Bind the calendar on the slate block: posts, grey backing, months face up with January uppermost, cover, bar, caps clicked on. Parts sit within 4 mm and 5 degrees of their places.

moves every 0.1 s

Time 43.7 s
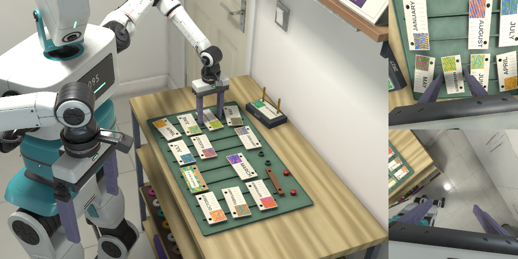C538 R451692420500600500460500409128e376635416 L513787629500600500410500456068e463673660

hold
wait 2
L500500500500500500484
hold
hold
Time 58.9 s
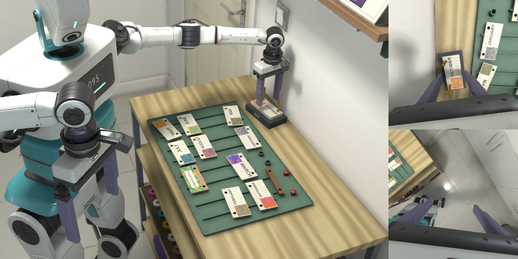C538 R451692420500600500460500409128e376635416 L568772641500600500415500447068e493703636

L499468495
L497477486500501500500
L495487470500502500500
L493495454500503500500
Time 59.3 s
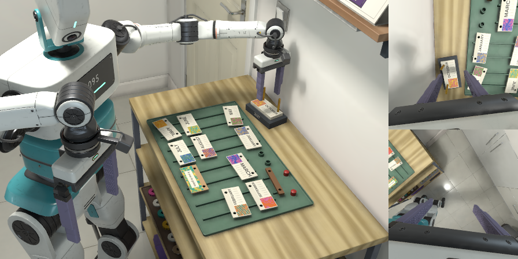C538 R450692420500600500460500409128e376635416 L567763631500600501414501449068e492700639

L491502443500504501500
L491505439499504501500
L490508438499504500500
L490509438499504500494
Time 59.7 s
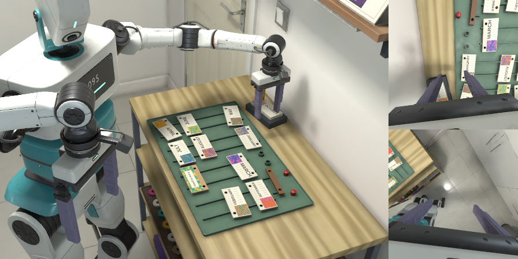C538 R451692420500600500460500409128e376635416 L563766605501600501411501454068e493704635

L491510438499504501500
L491511438500504500500
L491513438500504500500
L491513438499504500500
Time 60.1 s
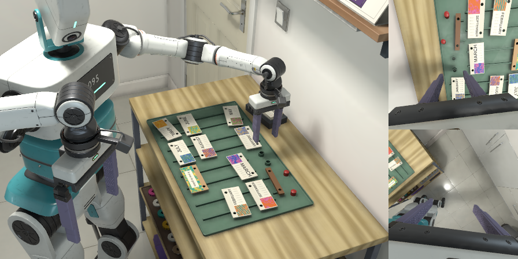C538 R451692420500600500460500409128e376635416 L559771577500600500408500460062e499710624

L491513438499504500500
L490514439500504500500
L491515440500504500500
L491515440499504500500
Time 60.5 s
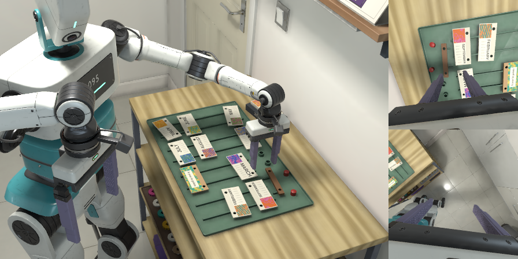C538 R451692420500600500460500409128e376635416 L555777550500600500406500466062e503716607

L491515445499504500500
L493514452500503500500
L495511466500502499500
L497507479
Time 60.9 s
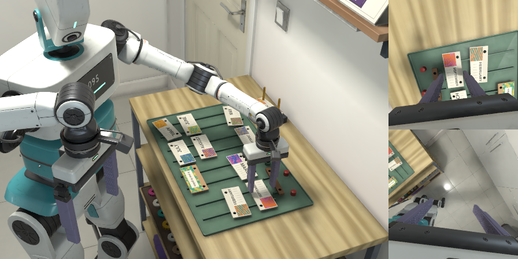C538 R451692420500600500460500409128e376635416 L552782532500600501405500469062e505718591

L499503491499501500500
hold
hold
L501504500
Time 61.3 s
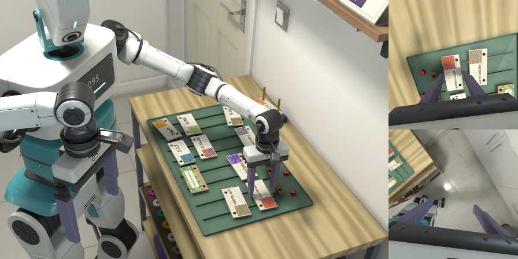C538 R451692420500600500460500409128e376635416 L552783531500600500405500470062e505718589

L501509500
L500511500
L500510500
L500507500
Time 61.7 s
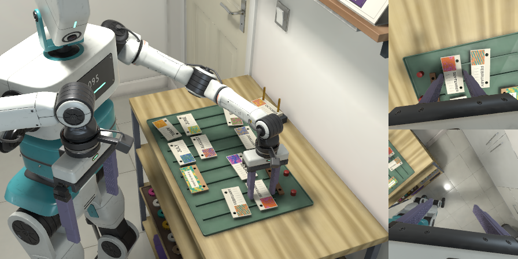C538 R451692420500600500460500409128e376635416 L553787531500600500405500470062e504719588

L500503500
hold
L500501500500500500490
hold
hold
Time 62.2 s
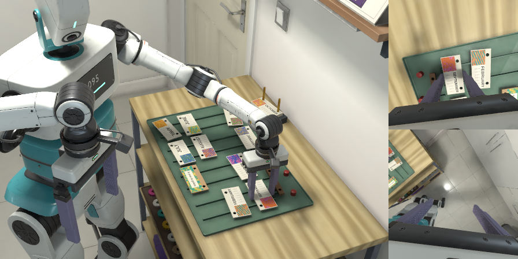C538 R450692420500600500460500409128e376635416 L553788531500600500405500470057e504720588

hold
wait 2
L500495500
L500488502500501500500
L502483509500506500500
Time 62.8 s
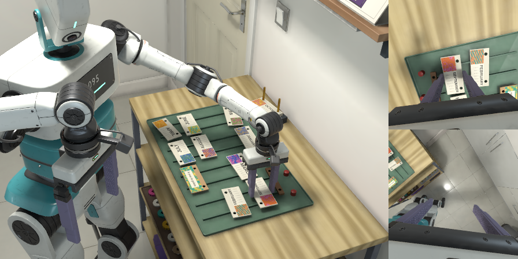C538 R451692420500600500460500409128e376635416 L553784531500600500404500472057e505719589

L503482519500514500500
L505482532500524500500
L507483543500533500500
L508484551500538501500
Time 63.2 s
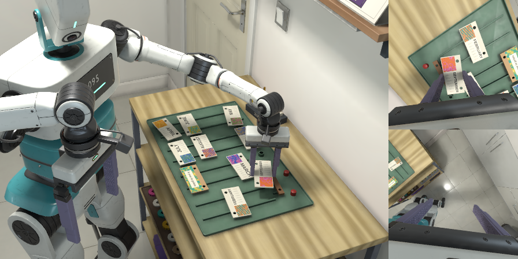C538 R451692420500600500460500409128e376635416 L555777547500600500401501512057e505715601

L508485554500540501500
L508487555500542500500
L508488555500542500500
L508489555501542500500
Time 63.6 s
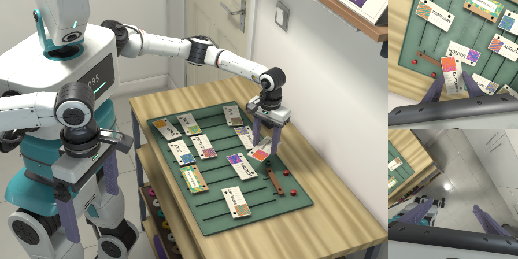C538 R451692420500600500460500409128e376635416 L558771571500600500426500568057e502708619

L509489554501542500500
L509490554500542500500
L508491554500541500500
L508492555500541500500
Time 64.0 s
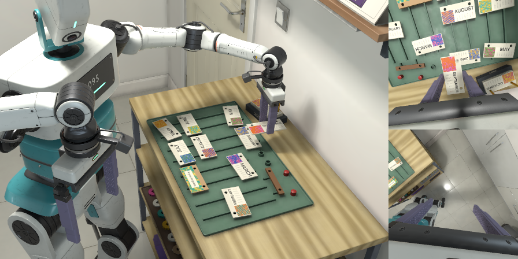C538 R451692420500600500460500409128e376635416 L562767595500600500480500598057e497702631

L509492555500542500500
L509492555500542499500
L508493554501542499500
L508494554501542500500
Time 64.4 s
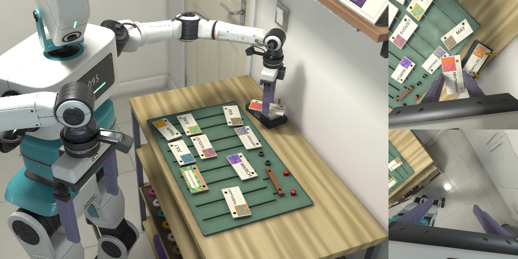C538 R450692420500600500460500409128e376635416 L565764619500600500542500591057e493697639

L508496553501541500500
L507498547501536500500
L506500538500530499500
L504502525500521499500
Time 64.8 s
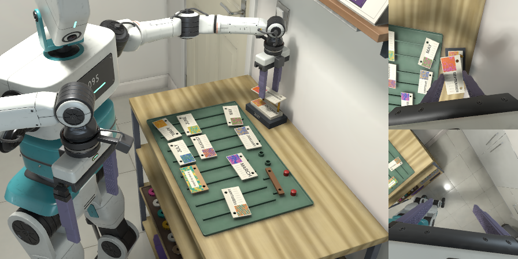C538 R451692420500600500460500409128e376635416 L568763638500600499580500560057e492695640

L502504515501513500500
L501503507
hold
L500500500
hold
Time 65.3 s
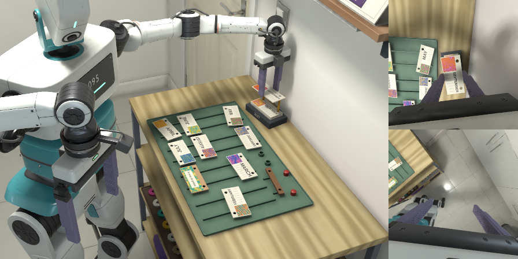C538 R451692420500600500460500409128e376635416 L568764641500600500584500554057e493695639

L500501500500501500500
L500504500
L500507500
L500510500
